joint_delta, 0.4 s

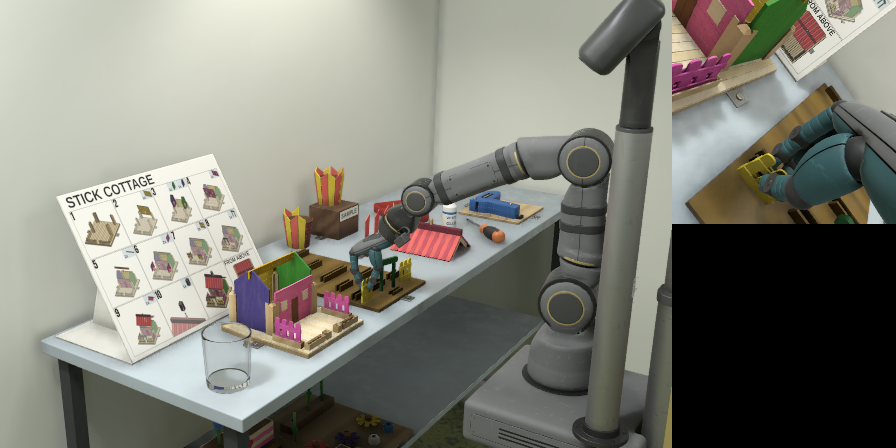R joints -11 -9 0 125 0 27 0, 445 87 35, 0 0 -100, 98 19 0, 1, tips 13 29 104, 18 44 105, 3 42 105. Torso joints 332. Base. Camera -380 1413 653, 53 -79 -30, -83 -56 0

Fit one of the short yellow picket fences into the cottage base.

R500495499492501513499499t500505498i500496499m500497499 B500500500
